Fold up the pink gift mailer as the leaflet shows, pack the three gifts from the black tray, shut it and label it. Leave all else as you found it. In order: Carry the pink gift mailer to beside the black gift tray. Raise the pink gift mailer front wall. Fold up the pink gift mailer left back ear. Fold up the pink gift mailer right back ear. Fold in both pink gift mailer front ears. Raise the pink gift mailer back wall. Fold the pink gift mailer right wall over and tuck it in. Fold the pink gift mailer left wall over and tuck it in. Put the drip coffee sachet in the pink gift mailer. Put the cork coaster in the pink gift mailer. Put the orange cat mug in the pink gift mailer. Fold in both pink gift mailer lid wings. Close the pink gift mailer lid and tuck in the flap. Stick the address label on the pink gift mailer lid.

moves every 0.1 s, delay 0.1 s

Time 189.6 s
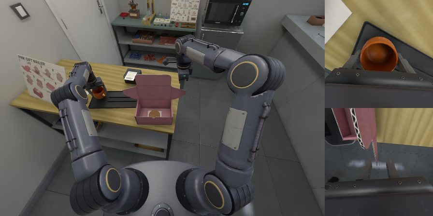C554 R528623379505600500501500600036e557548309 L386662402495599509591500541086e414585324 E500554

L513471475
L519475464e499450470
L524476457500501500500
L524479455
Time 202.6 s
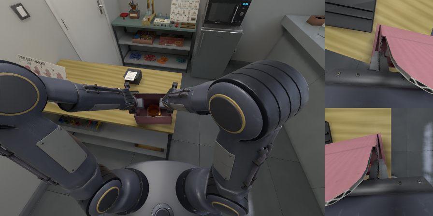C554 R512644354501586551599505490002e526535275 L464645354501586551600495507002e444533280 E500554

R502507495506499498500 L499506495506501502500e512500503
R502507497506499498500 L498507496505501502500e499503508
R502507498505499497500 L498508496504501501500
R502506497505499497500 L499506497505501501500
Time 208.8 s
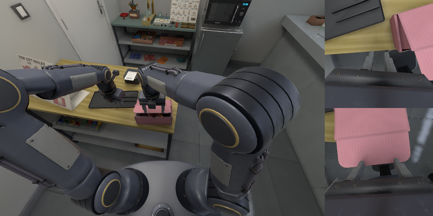C554 R491630333501600501600499497075e528534274 L441635358502600508590502456022e430537286 E500554

R500538483 L513502532494527505497
R500539486 L521504534501530503500
R501536490 L527505534503532502497
R501532494 L530507535503532502500
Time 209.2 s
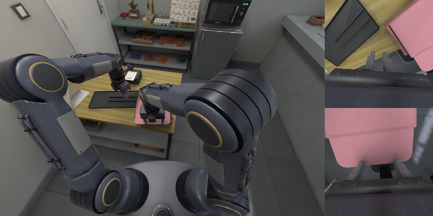C554 R491644327501600501600499497075e524536275 L447636371499600503567503426016e434543299 E500554

R501519497e488506506 L531507534504531501497
L532507533504532501500
L532508530503532501497
L533511526503530502500
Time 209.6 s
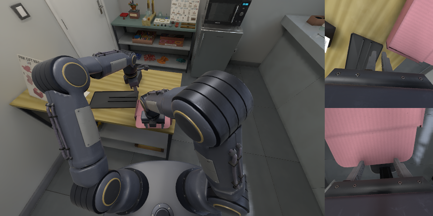C554 R491651326501600501600499497075e519538278 L463641388500600508519508402010e440554314 E500554

L533516517503521501497
L535522509503512500500
L536528500503505500497
L535531493503501500500
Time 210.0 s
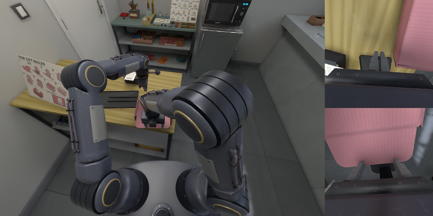C554 R491651326501600501600499497075e519538278 L477650393500599512497512401000e447560320 E500554

L535533489502500500500
L532531489502500500500
L520519492
L507506496
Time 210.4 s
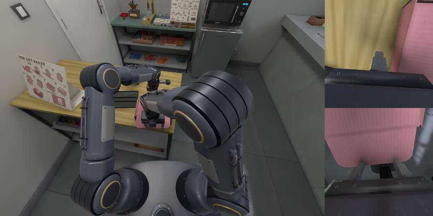C554 R490651326501600501600499497075e519538278 L489662389500599514497514401000e454563323 E500554

hold
hold
L501511491
L502522484
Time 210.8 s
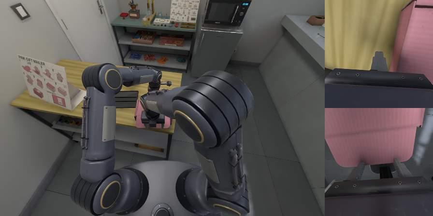C554 R491651326501600501600499497075e519538278 L490663389501599514497514401000e455564323 E500554

R502502498504500499500 L501526487
R503505497507500499500 L501522495
R503513499505499500500 L500513499
R502522502
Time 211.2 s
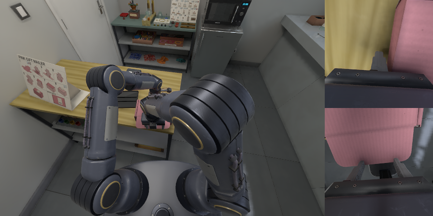C554 R491654326502600507600499497075e518538276 L490673385501599514497514401000e457567325 E500554

R501527504
R501528504
R501527500
R501523496
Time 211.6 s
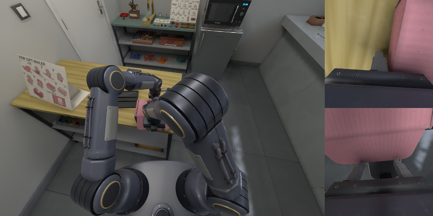C554 R491664328501600508600499497075e514542282 L490673385501599513497513401000e456567325 E500554

R501515496
hold
hold
hold
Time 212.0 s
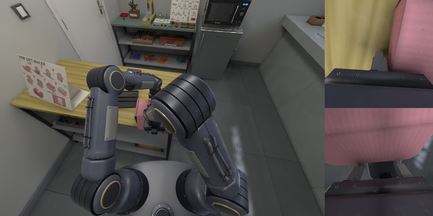C554 R491669327501600507600499498075e511545285 L490673385501599513497513401000e456567326 E500554

R500497502 L500499500
R500494505 L500494499
R500487509 L500491498
R501480511501501500500 L500488496
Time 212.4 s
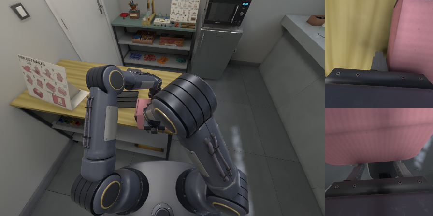C554 R491667328502600506600498498075e512544284 L490671385501599513497513401000e456566324 E500554

R501474514 L501487495
R501471518 L501486494
R501473520 L501484494
R501478522 L500483495
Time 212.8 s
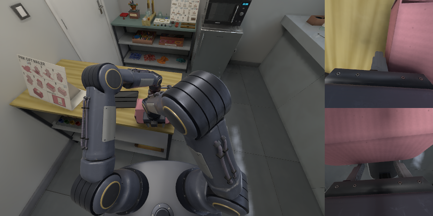C554 R492658333502600507600498498075e515542282 L490666384500599513498513401000e455563323 E500554

R501487527 L500483496
R501494531 L501486496501500500500
R501498521 L501499498
R500499509 L501513500
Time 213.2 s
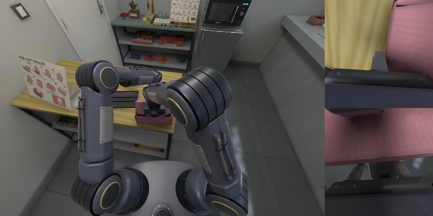C554 R492654345502600507600498497075e517543287 L490661383501599514498514401000e454560320 E500554

L500520500
L500520501
L500514501
R501498498 L500506500
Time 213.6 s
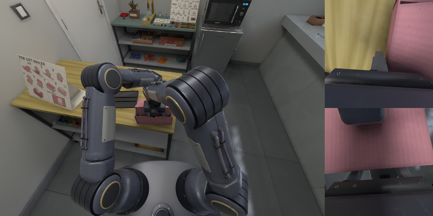C554 R492653346502600507600498497075e517543288 L490667384500599513498513401000e455563322 E500554

R500496489 L500502499
R500492480
R500481476
R500473478
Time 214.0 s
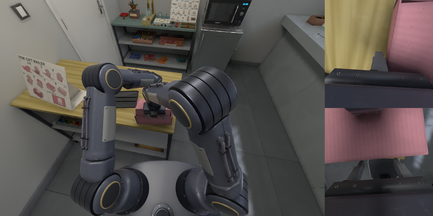C554 R492649339501600508600499497075e519540282 L490668384500599513498513401000e456563323 E500554

R500480487
R500493495
hold
hold
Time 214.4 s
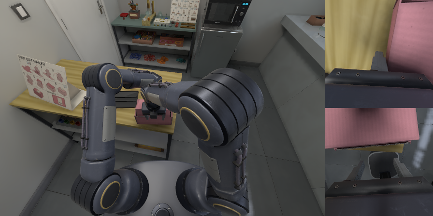C554 R492644336502600508600499497075e522537278 L490668384500599513498513401000e455563323 E500554

hold
hold
L492488508
R500497500 L483475516500500500500
R500484504 L472467513499500500500
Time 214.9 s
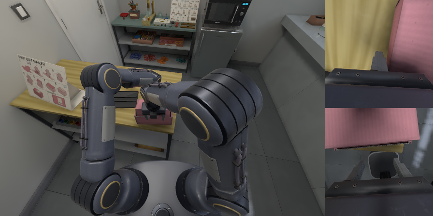C554 R491644336502600508600499497075e522537278 L487663387500599513498513401000e453563322 E500554

R499473510499500500500e504498498 L464467504498500500500
R497478521498500500500 L461467500497500500500
R495490533497500500500 L460468500497499500530
R494498539496500500500 L463474503496496497500
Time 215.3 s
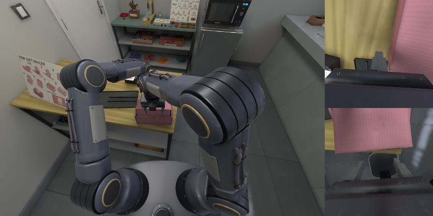C554 R491636343502600506600498497075e522537279 L473651389500600510498510400000e445559319 E500554

R494502537496500500500 L466478504496492494500
R496514516497500500500 L471484504495486490500
R499526494 L476488505494482487500
R500528487 L476489506494480485500
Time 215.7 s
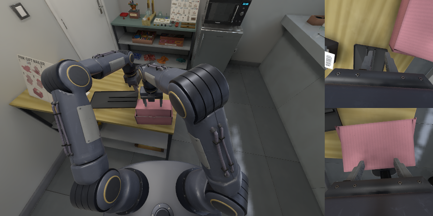C554 R488642353502600500600498497075e518545291 L458642391514599503518500402030e433559316 E500554

R500526489 L476491507494479485500
R500523493 L477491508494479485500
R501521495 L477491509494479485500
R501517497 L476490508494479485500
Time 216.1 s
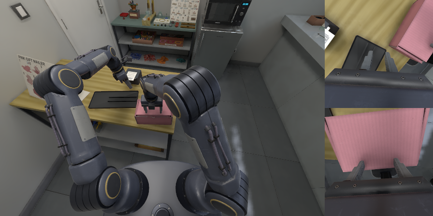C554 R488652350502600501600498497075e515547293 L447638395535594502546484413030e423564317 E500554

R501513498 L478491508494480486500
R501508498 L486494505496488491500
L496498501499496497500
L501499499
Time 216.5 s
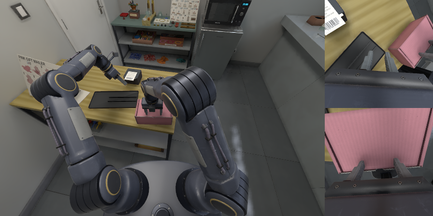C554 R488655350501600501600499497075e515548294 L440636397547588504558472424030e418568318 E500554

hold
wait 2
L502499499
hold
hold
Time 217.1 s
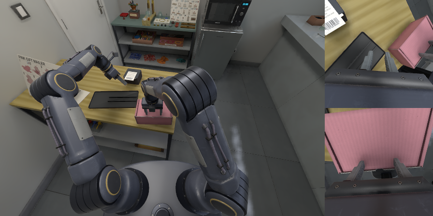C554 R488655350501600501600499497075e515548294 L441636397547588504559473424030e418568318 E500554

hold
R503484500 L497500506497490493500
R506467502499500499497 L492501513494480486500
R515465511 L489502515493476483500
R525476518 L491501515493476482500
